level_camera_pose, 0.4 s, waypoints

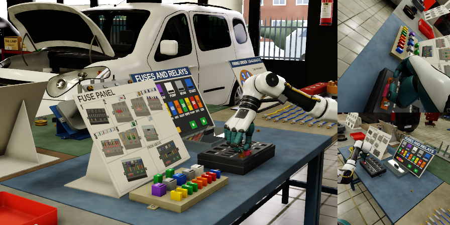R 232 397 1396, 0 100 1, -62 1 -78, 7, tips 18 31 107, 18 63 108, 6 44 74, -10 41 66, -22 39 59. Base. Camera 457, 0 19 98, 100 -1 0
R558599599500600501438501422007t500500500i500500500m500500500r500500500l500500500 B500500500

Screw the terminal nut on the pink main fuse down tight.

R558600598500600500502500400007t500500499i501500500r500499501
